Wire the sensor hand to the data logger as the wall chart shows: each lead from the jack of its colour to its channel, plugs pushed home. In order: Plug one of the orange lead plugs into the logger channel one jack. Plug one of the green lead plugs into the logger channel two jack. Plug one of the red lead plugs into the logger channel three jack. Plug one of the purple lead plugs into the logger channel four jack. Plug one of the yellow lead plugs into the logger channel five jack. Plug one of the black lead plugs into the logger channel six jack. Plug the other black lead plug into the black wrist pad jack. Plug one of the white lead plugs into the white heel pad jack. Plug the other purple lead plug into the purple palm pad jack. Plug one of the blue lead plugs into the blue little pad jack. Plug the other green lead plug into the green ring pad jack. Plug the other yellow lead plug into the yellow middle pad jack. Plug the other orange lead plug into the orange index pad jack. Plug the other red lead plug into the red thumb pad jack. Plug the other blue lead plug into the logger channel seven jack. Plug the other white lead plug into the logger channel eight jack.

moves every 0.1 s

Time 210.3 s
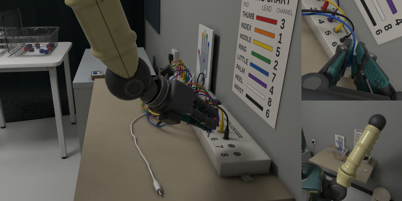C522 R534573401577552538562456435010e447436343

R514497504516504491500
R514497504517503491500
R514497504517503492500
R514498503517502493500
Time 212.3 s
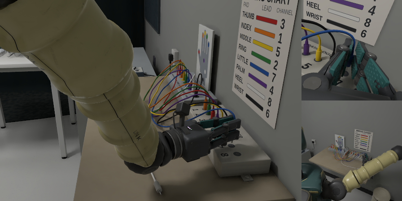C522 R548582403589500546546500411010e470490303

R499504501
R499504501
R500506500
R500508500
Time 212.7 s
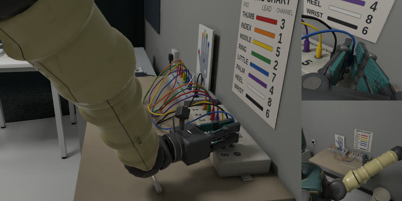C522 R548584403589500546546500411010e471492303

R500509500e504504504
R500510500
R500510500
R501512500
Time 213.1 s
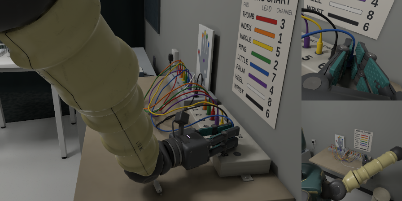C522 R548587403589499546546500411010e472494304

R501509500
R501508500
R501504500
R501500500
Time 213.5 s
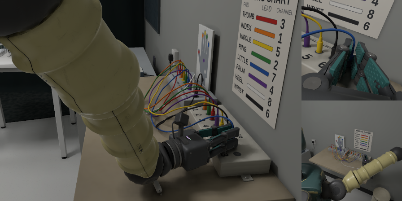C522 R548587403589498546546500411010e473494304

R501499500
hold
hold
R500499500500500500514
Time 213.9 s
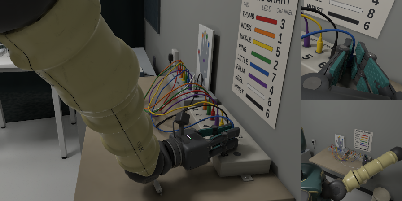C522 R548587403589500546546500411010e472494304

R500499500500500500512
hold
hold
hold
hold
